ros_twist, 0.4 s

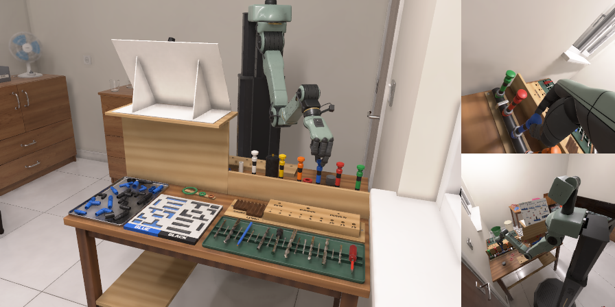R 746 51 156, 2 0 -100, 100 5 2, 9, tips 18 36 148, 21 76 150, 8 54 76, -13 52 68. Base. Camera 1927 -451 642, -93 13 -35, 13 99 2

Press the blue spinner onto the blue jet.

twist: {linear: {x: 0.003, y: 0.001, z: 0.034}, angular: {x: 0.00, y: 0.00, z: 0.00}}
gripper: {position: 0.010}
thumb: {thumb_x: -0.006, thumb_y: -0.055, thumb_z: 0.019}
index: {index_x: -0.008, index_y: 0.057, index_z: 0.020}
middle: {middle_x: 0.000, middle_y: 0.000, middle_z: 0.000}
ring: {ring_x: 0.000, ring_y: 0.000, ring_z: 0.000}
cmd_vel: {linear: {x: 0.000, y: 0.000}, angular: {z: 0.000}}
